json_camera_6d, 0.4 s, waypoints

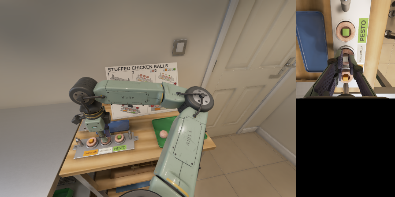R -196 173 478, 0 80 60, 16 59 -79, 14. Base. Camera 477, 0 -80 -60
{"arm": {"position": [-0.196, 0.173, 0.478], "rotation": [0.987, -0.094, 0.128, 0.159, 0.594, -0.789], "gripper": 0.014}, "base": [0.000, 0.000, 0.000]}

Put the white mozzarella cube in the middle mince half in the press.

{"arm": {"position": [-0.196, 0.173, 0.478], "rotation": [0.988, -0.092, 0.126, 0.156, 0.593, -0.790], "gripper": 0.029}, "base": [0.000, 0.000, 0.000]}
